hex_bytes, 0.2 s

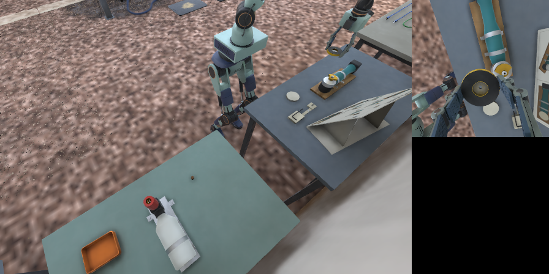R 692 633 930, -1 100 0, 59 0 -81, 73. Base. Camera 1690, -2 86 52, 100 2 0

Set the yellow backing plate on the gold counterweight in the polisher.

80080080080080080086D8716FD7FA
